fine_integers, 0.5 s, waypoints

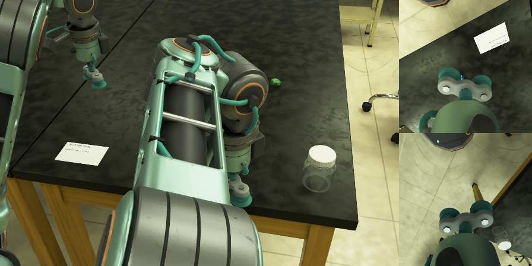R 455 54 263, 0 0 -100, 0 100 0, 40. L 395 501 259, 0 0 -100, -8 100 0, 40. Camera 197 -299 727, 39 67 -62, 85 -53 -4
45512,5387,26331,-2,-31410,-8,4000,39550,50111,25928,1234,-31391,27,4000

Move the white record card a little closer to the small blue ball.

45558,5459,26313,-1,-31409,-2,4000,34867,58451,9238,10451,-29544,-114,4000
